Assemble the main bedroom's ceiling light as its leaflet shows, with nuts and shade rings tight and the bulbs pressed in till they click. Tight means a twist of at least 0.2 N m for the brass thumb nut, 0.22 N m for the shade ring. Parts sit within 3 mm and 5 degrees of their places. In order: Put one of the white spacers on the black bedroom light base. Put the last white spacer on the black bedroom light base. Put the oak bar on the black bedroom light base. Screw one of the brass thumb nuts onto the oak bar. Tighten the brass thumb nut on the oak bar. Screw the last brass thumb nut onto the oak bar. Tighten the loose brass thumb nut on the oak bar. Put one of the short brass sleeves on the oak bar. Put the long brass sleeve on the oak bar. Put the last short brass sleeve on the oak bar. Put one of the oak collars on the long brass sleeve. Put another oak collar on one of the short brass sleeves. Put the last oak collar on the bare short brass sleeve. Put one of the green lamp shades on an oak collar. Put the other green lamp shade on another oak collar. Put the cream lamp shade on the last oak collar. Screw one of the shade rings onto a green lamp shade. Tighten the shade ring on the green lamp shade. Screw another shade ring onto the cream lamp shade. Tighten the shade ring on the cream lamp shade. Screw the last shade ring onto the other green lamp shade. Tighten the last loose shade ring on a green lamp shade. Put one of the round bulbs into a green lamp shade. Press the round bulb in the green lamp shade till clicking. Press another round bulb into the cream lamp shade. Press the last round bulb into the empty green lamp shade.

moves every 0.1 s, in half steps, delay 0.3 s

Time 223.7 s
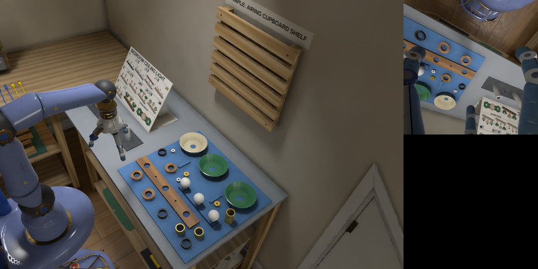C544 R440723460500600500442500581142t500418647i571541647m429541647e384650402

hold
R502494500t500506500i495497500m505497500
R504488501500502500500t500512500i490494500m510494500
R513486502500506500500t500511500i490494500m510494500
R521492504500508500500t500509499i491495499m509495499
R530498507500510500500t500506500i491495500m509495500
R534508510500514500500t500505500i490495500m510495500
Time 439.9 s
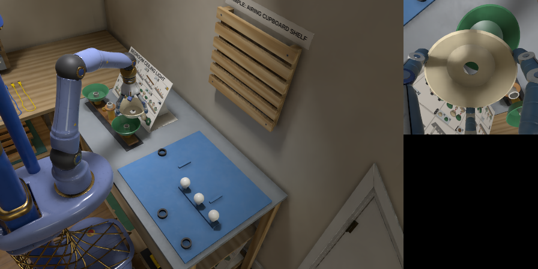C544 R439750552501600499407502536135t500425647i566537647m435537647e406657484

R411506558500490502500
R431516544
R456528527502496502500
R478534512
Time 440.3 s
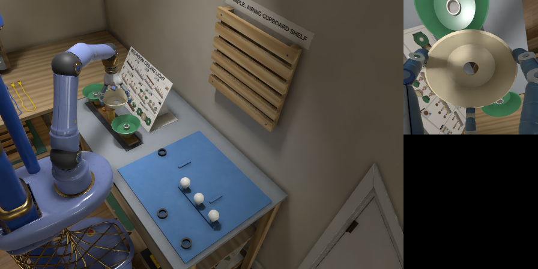C544 R420748564501600499404501528135t500425647i566537647m435537647e400659490

R493522503
R498508500500500500500
hold
hold
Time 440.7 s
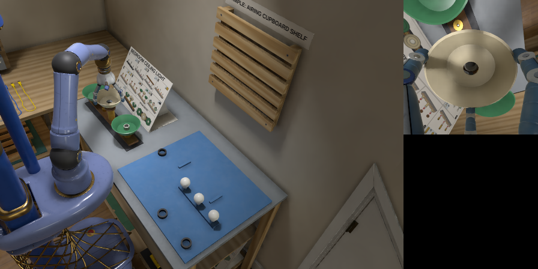C544 R409754571501600499403501524135t500425647i566537647m435537647e398662496

R502502500i484491503m515491503
R502506500
R500510500
R500514500
R500520500
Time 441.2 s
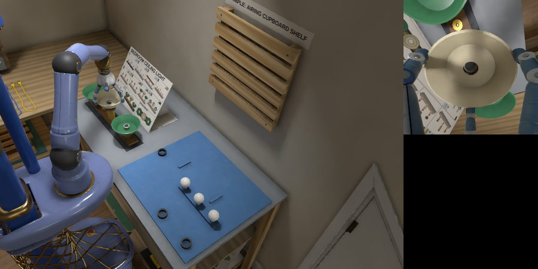C544 R410755571501600499403501524134t500424647i565537647m435537647e398662497

R500524500
R500520500
R500512498
R500506498
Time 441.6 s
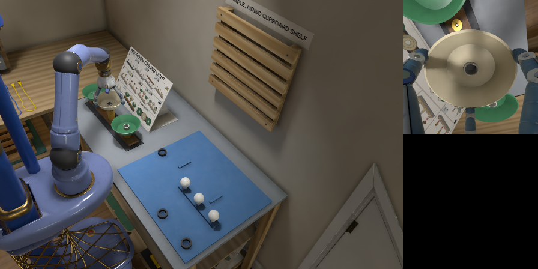C544 R410759571501600499403501524134t500424647i565537647m434537647e398663498

hold
hold
hold
Rt500505501i492496502m508496502
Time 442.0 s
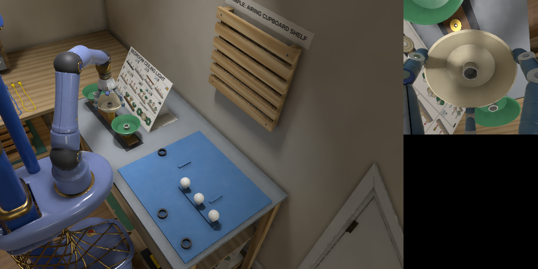C544 R409762571501600499403501524134t500424647i565537647m434537647e399663499

Rt500499500i500500501m500500501
Ri501500500m499500500
Rt500499500i501501500m499501500
Rt500498500i501501500m499501500
Rt500498500i502501500m498501500
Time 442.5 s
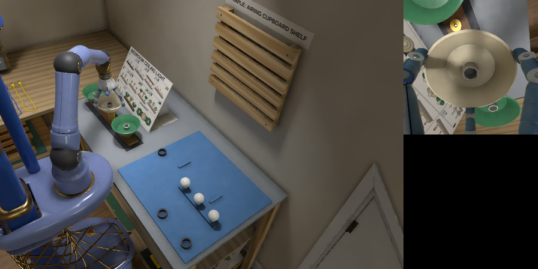C544 R409762571501600499403501524138t500423647i567538647m433537647e399663499

Rt500497500i503502500m497501500
Rm498501500
Rm499502500
Rt500499500i500501500
R502488500
R502470500
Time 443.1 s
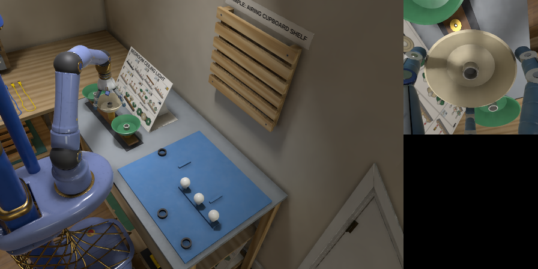C544 R409761571501600499403501524142t500419647i571540647m429539647e399663499

R509458492t500506500i495497500m505497500
R524460475500502500500t500512500i490494500m510494500
R548470454500504500500t500511500i490494500m510494500
R572478438500506500500t500509499i491495499m509495499
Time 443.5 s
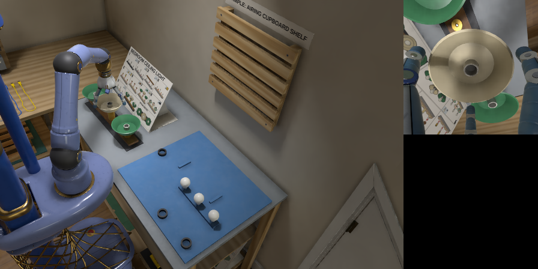C544 R410757571501600499403501524142t500418647i570541647m429541647e399663498

R589486424500508500500t500506500i490495500m509495500
R598494418498510500500t500505500i490494500m510495500
R602500413498512500500t500506500i489494500m510494500
R599504412498514498500t500507500i490494500m510494500
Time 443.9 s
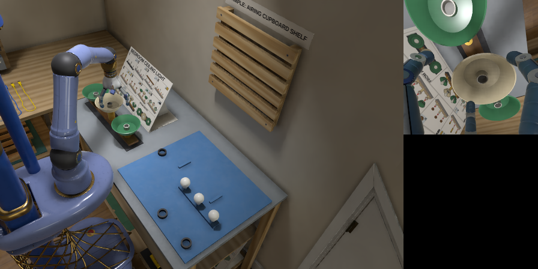C544 R421752561501600500404501528118t500432647i558533647m442533647e401658489

R599506408498514498500t500508500i490494500m510494500
R592508407498514500500t500508500i490494500m510494500
R589510402500514500500t500508500i490494500m510494500
R584512396500514498500t500509500i490494500m510494500
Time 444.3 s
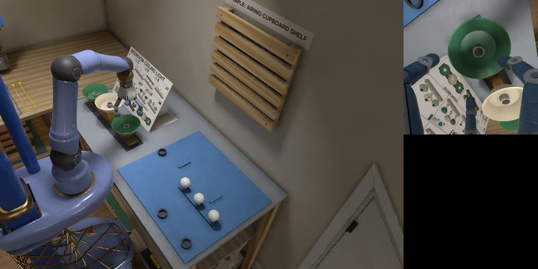C544 R442752542500600500407500536094t500440647i545526647m454526647e405655479

R579514393498514498500t500509500i496497500m504498500
R573514390498512498500t500510500i496498500m505498500
R566516388498512498500t500512500m503498500
R559518383498514498500t500502499i495498499m504497499e508500486
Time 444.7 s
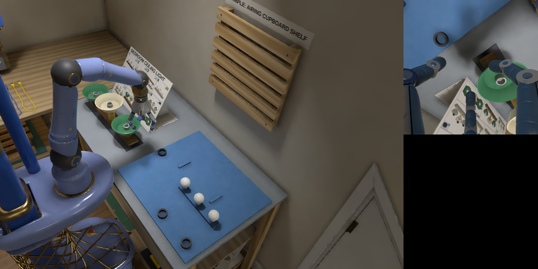C544 R460754521500600500411500545069t500450647i534519647m465520647e407653472

R553520380498514500500t500505499i491495498m509494498
R548520379498514500500t500501500i500499500m501500500
R543522374498514498500t500506499i497498499m504498499
R537522375498514498500t500503500i504502501m496503501
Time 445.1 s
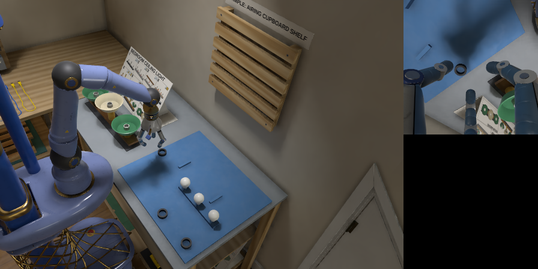C544 R473758497500600500416500554057t500460647i530518646m469517646e410653467

R531524376498514498500
R527528375498514498500
R525530373498512498500
R523534374498510500500
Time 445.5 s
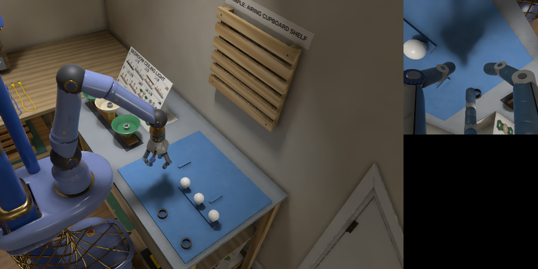C544 R480762474499600500421499561050t500464646i528516646m473516646e414653465

R521538384500510500500
R520540401500508498500
R516542426498504498500
R511542459
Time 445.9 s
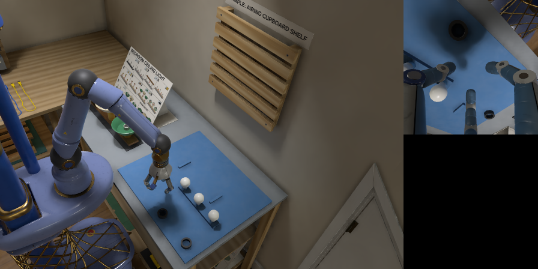C544 R485768447499600500426499568054t500465646i530517647m469518647e423656462

R507534484
R503516495
hold
hold
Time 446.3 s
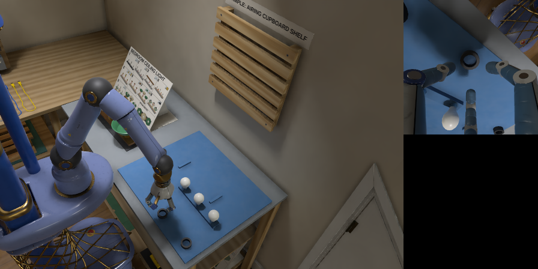C544 R488778431499600500429499570054t500465646i530517647m469518647e434661459

hold
R498514502e504502487
R498530502e512506479
R500544500e524512477
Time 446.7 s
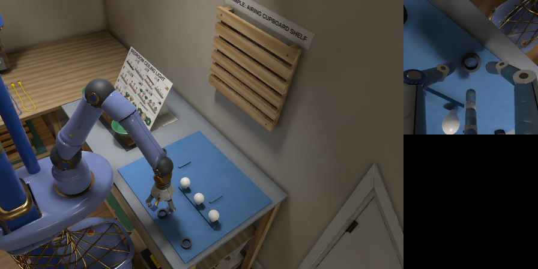C544 R489779430499600500429500570054t500465646i530517647m469518647e436661459

R500550500t500502500i498499500m502498500e528516478
R500544500t500504500i496498500m504497500e525516481
R500532500t500504500i496498500m504497500
R500516500t500504500i496498500m505498500
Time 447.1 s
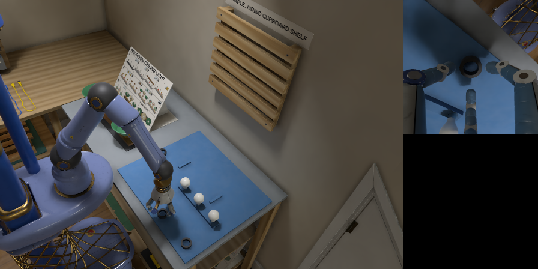C544 R488786431499600499429500570054t500465646i530517647m469518647e439663456

Rt500504500i496498500m505498500
Rt500504500i496498500m504498500
Rt500504500i496498500m504497500
Rt500502500i496498499m504498499
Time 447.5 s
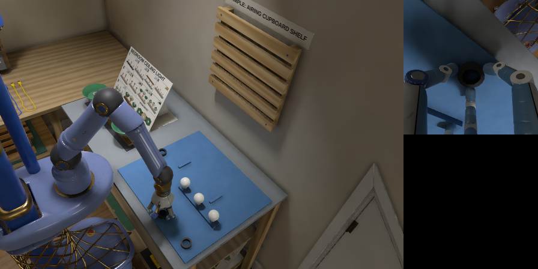C544 R489792430499600499429500570044t500470646i526515647m474515647e443666453

Rt500508497i489493495m512493495
R498498502t500514494i481489491m519489490
R494486509500498500500t500516493i480488489m520488489e483488495
R486472521500494500500i480489490e466478494
R473462542500486500500m519489491e451470507
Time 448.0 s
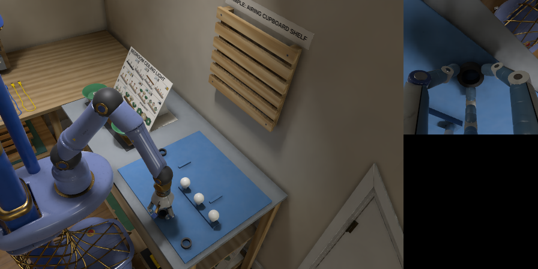C544 R489792430499600499429500570038t500472646i524513646m477513646e443666453

R461458562500480500500e437464520
R449454583500472500500
R439454597500464500500
R432456604500458502500
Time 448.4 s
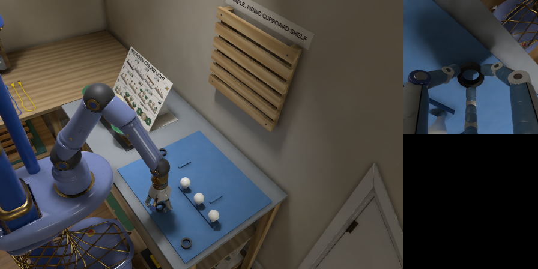C544 R486787435499600499425500567037t500473646i523513646m478513646e437662454

R431458609500454502500
R433462608502450502500
R433464608502448502500
R431464609500450502500
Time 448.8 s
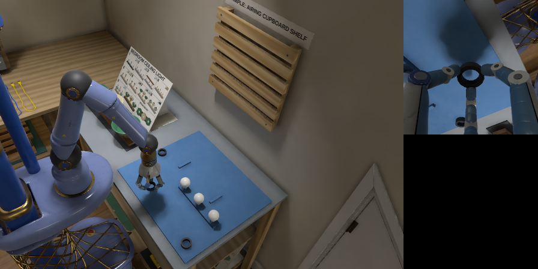C544 R472777457500600499410501543037t500473646i523513646m478513646e419654458

R431464609501450504500i480490491m518488491
R431466611501450504500
R431468611503450504500
R431470611502450502500
